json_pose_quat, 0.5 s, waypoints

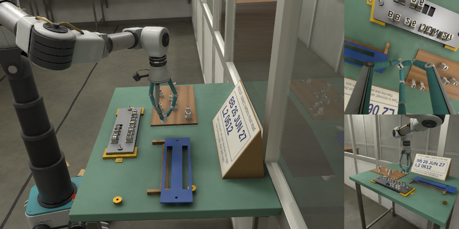R 533 -296 83, 1 -1 -100, 41 91 -1, 11, tips 0 -15 198, 6 4 197, -11 8 199. Base. Camera 382 -1311 680, 16 85 -50, 98 -21 -5
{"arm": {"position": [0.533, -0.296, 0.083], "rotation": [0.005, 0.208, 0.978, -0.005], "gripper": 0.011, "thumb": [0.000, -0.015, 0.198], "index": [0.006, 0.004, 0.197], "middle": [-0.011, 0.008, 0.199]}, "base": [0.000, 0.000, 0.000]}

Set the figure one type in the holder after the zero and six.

{"arm": {"position": [0.399, -0.246, 0.084], "rotation": [0.004, 0.515, 0.857, -0.016], "gripper": 0.000, "thumb": [0.000, -0.001, 0.194], "index": [-0.004, -0.002, 0.193], "middle": [0.003, -0.008, 0.192]}}
